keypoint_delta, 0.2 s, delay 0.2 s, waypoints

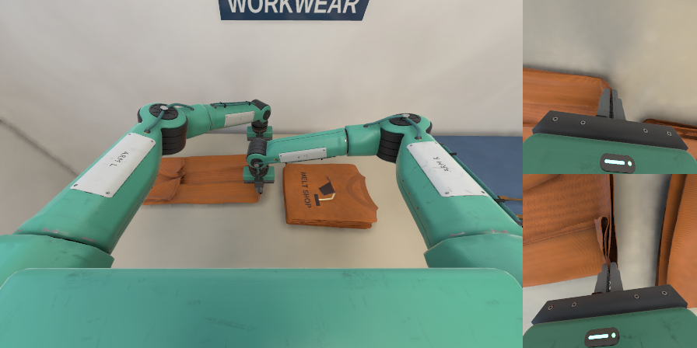R -9 608 381, 0 100 -1, 100 0 1, 3. L -6 603 607, 1 100 0, 100 -1 0, 3. Base. Head 0 53. Camera 665, 0 80 60, 100 0 0

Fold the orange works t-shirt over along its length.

R461470500502500500494500500 L461470500494500500502500500 B500500500 E500500
